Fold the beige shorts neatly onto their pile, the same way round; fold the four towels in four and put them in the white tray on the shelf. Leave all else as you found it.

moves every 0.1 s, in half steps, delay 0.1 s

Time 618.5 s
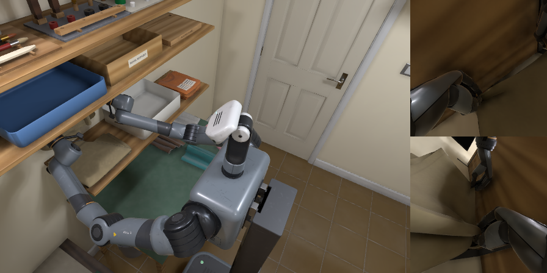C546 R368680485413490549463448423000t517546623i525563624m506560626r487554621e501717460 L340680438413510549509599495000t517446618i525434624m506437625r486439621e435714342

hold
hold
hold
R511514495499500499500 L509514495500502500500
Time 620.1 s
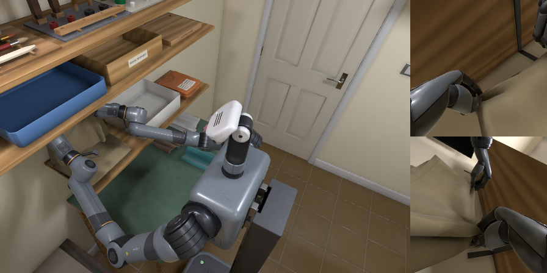C546 R382700477413511549453447429000t517546623i525563624m506560626r487554621e519731464 L355700430415522548519598489000t517446618i525434624m506437625r486439621e447734332

R527532485495500491500 L526532484496500493500
R526532487495500489500 L526532484496500493500
R525530485495500489500 L525532485496500493500
R525530485493500490500 L526532487496500493500
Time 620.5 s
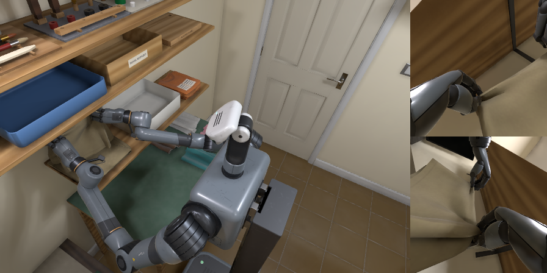C546 R388707474415519548449448431000t517546623i525563624m506560626r487554621e526734465 L360707426417528548524596486000t517446618i525434624m506437625r486439621e454740330

R526532484493500490500 L525532485496498493500
R527532485495500489500 L526532484496498493500
R526532487495500489500 L526532484496500493500e541522497
R526532487493500490500 L525532485496500493500e540520496
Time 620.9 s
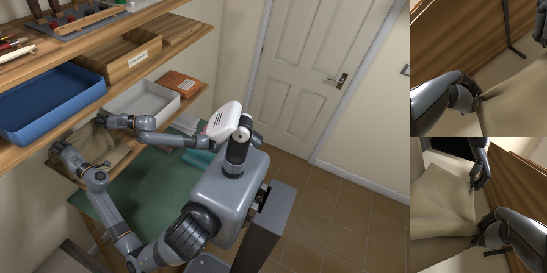C546 R393715471417528547445449434000t517546623i525563624m506560626r487554621e531736466 L366714423418534546530594483000t517446618i525434624m506437625r486439621e462745329

R525532485493500490500 L525532485496500493500e527514485
R525532485493500490500 L526532487496500493500e518510475
R525530485495500489500 L525534485495500491500e519510477
R525532485495500489500 L525534485495500491500
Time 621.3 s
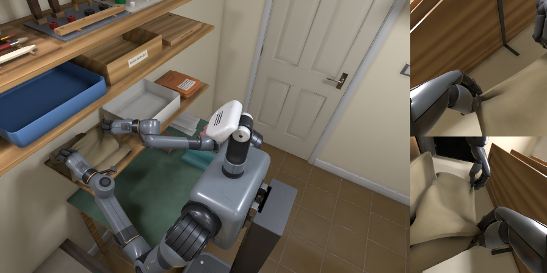C546 R399722468419537546441450436000t517546623i525563624m506560626r487554621e537737466 L371722420420540546535592480000t517446618i525434624m506437625r486439621e469749325

R523532487493500490500 L525532485495500491500
R526532487493500490500 L524532488495500491500
R526534487495500489500 L524534488495500491500
R523534487495500489500 L523534487495500491500
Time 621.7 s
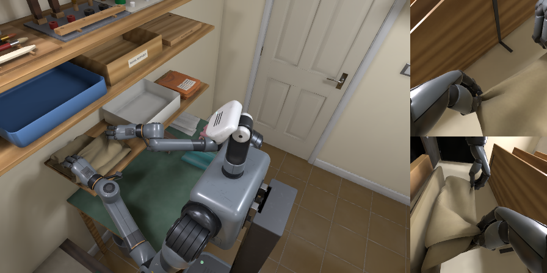C546 R404729464422545544438452438000t517546623i525563624m506560626r487554621e542738467 L377729417423547544541588476000t517446618i525434624m506437625r486439621e474751322

R520530487493500490500 L522532485495498491500
R513518491496500493500 L513520491
L506506497500500497500
hold
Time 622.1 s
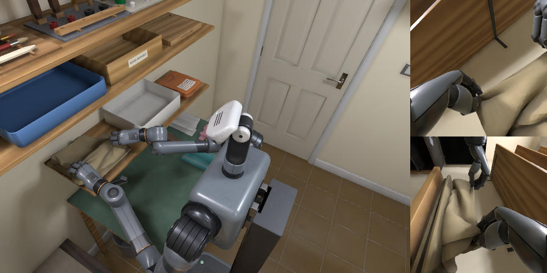C546 R409736462426552542434454440000t517546623i525562624m506560626r487554621e546738467 L381735414426552542545585474000t517447618i525434624m506437625r486439621e479752319

hold
hold
hold
L499498499
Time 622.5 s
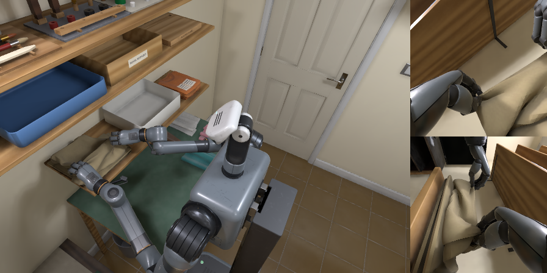C546 R409736462426553542434455440000t517546623i525562624m506560626r487554621e546738467 L381736415426553542546585474000t517447618i525434624m506437625r486439621e479753319

hold
L497500500
hold
hold
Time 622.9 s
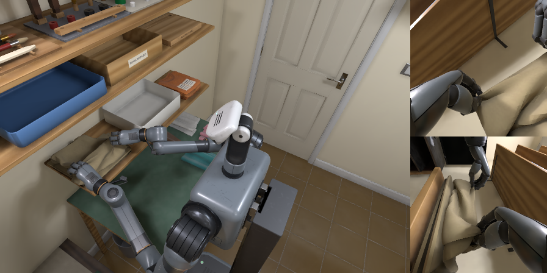C546 R409736462426552542434455440000t517546623i525562624m506560626r487554621e546738467 L381735414426553542546585474000t517447618i525434624m506437625r486439621e479752319

hold
R490482507504500507500 L491480505503500506500
R478464512507500513500 L481462512504500510500
R474456516508500514500 L474456516505500511500
R474456516509500516500 L474456516508500512500
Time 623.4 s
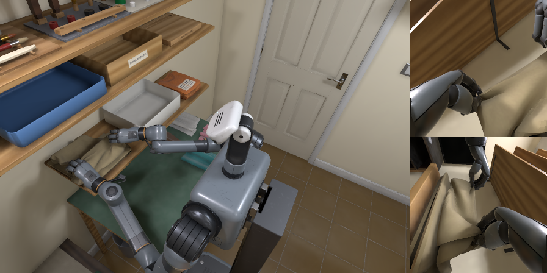C546 R406732463423548543436453439000t517546623i525562624m506560626r487554621e544738467 L379731416424549543543587475000t517447618i525434624m506437625r486439621e477752321

R474456516509500516500 L475456515508500512500
R475456515509500516500 L477454516505500511500
R475454515509500516500 L475454515505500511500
R474456516509500516500 L474456516507500510500
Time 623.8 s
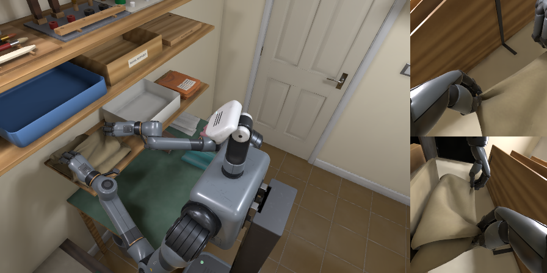C546 R400722467419536546442450436000t517546623i525563624m506560626r487554621e538738466 L373722419420541545535591480000t517446618i525434624m506437625r486439621e471750326

R473456517509500516500 L473456515507500510500
R473458517508502514500 L473454515507500510500
R473456515508500514500 L473456515507500510500
R473456515508500514500 L474456516505500511500
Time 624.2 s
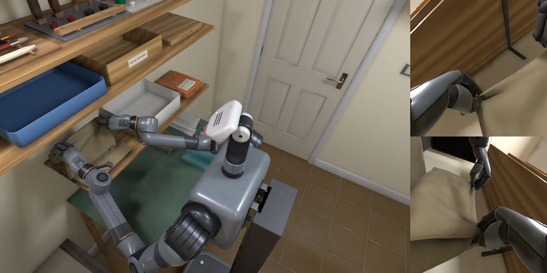C546 R394712470415524548447448433000t517546623i525563624m506560626r487554621e532737464 L367712423418533547528595484000t517446618i525434624m506437625r486439621e462745328

R474456516509500516500 L474456516504500510500
R473458517509500516500 L474456516505502509500
R471458516508500514500 L471456516507502510500
R471458516508500514500 L471458516507500510500
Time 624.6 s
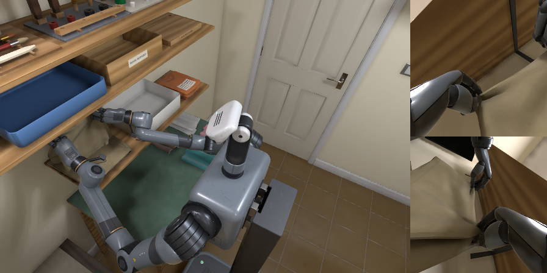C546 R388703474413511549453447429000t517546623i525563624m506560626r487554621e524735462 L360703427416525548521597488000t517446618i525434624m506437624r486439621e453739330

R470458517509500513500 L470458517505500509500
R468460519508500512500 L470458517504500507500
R470458517505500511500 L470456517504500507500
R470456520505502511500 L471454519504500507500
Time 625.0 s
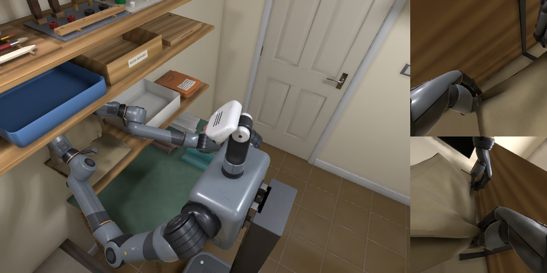C546 R381694478413500549459447426000t517546623i525563624m506560626r487554621e516731461 L353693430414517549515599492000t517446618i525434624m506437625r486439621e444730333

R468456519507502510500 L468456519504500507500
R465460519505500509500 L467460520504500507500
R464470520504500507500 L464472523503500506500
R461480523503500506500 L461480523501500504500
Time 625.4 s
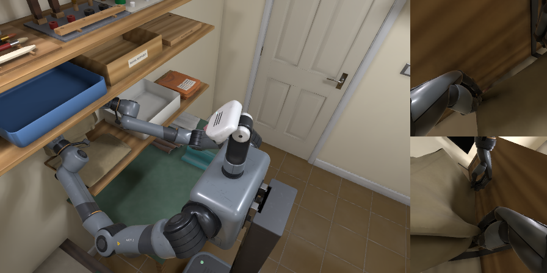C546 R373685482413491549462447424000t517546623i525563624m506560626r487554621e507724460 L346684435414511549510599495000t517446618i525434624m506437625r486439621e438720338

R455490525 L457488524
R457492524501500501500 L457492524
R474496513 L474496516
R494498505 L493498504500500500500
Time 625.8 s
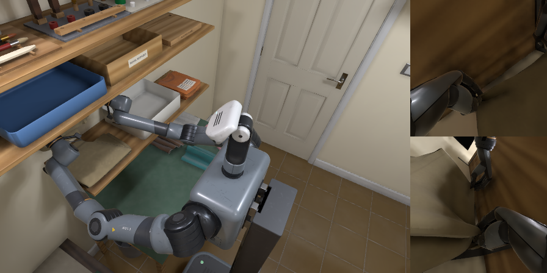C546 R364682487414488549464447423000t517546623i525563624m506560626r487554621e497714458 L336681440413509549508600496000t517446618i525434624m506437625r486439621e433708346

hold
hold
hold
hold
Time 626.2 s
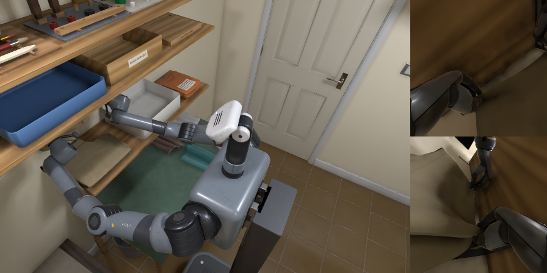C546 R363682488414488549464448423000t517546623i525563624m506560626r487554621e496713457 L335681441413509549508600496000t517446618i525434624m506437625r486439621e433707347

R499500501
hold
hold
hold
